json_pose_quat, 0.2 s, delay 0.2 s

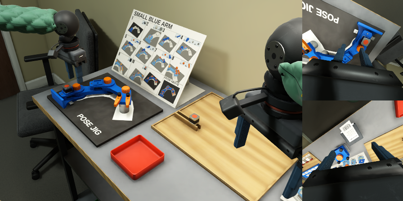R 525 -329 300, 0 0 -100, 32 95 0, 110. L 572 419 124, 0 0 -100, -12 99 0, 42. Base. Camera 161 -435 663, 56 59 -58, 73 -68 1
{"right": {"position": [0.525, -0.329, 0.300], "rotation": [0.000, -0.160, -0.987, 0.002], "gripper": 0.110}, "left": {"position": [0.572, 0.419, 0.124], "rotation": [0.001, -0.060, 0.998, 0.000], "gripper": 0.042}, "base": [0.000, 0.000, 0.000]}

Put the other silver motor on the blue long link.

{"right": {"position": [0.526, -0.330, 0.299]}, "left": {"position": [0.628, 0.317, 0.124], "rotation": [-0.001, -0.238, 0.971, 0.000]}, "base": [0.000, 0.000, 0.001]}
